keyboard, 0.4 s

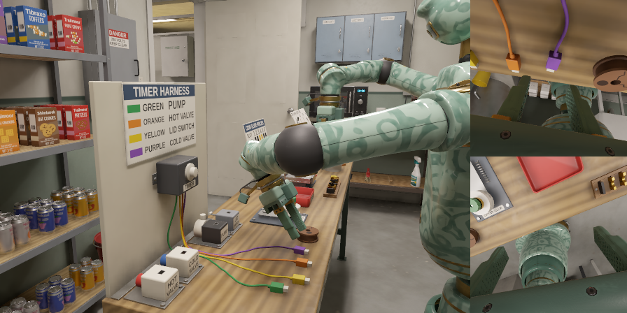R 305 184 1138, 0 100 0, 52 0 86, 110. L 155 351 815, 49 84 -26, 46 0 89, 46. Camera 1192, 0 20 98, 100 0 0

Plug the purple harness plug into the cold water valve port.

L> d3 f38 x12
